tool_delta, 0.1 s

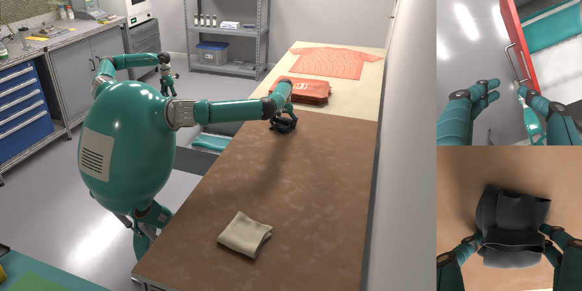R 316 902 1626, 7 99 16, -89 -1 46, 84, tips 0 -52 145, 12 56 145, -12 42 146. L -292 835 1825, 6 100 -6, 67 -9 -74, 30, tips 0 24 146, 12 -23 147, -12 -23 147. Base. Camera 1738, -1 53 85, 100 3 0

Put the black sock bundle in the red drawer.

R501498502501500500480t500504500i500491501m500495500 L500500500500500500501t500500500i500500500m500500500 B500500500
